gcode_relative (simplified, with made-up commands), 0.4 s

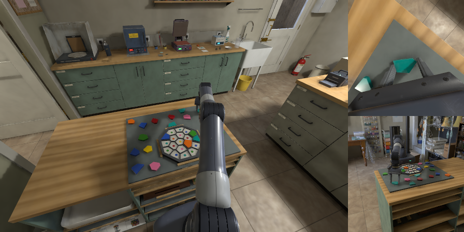R 716 -306 887, 17 -12 -98, -60 -80 0, 59. Base. Camera 22 128 1532, 71 -22 -66, -29 -96 0

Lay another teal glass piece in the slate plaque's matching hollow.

G91 G1 X-17.2 Y28.8 Z34.2 A0.1 B0.2 C6.0 S55.3
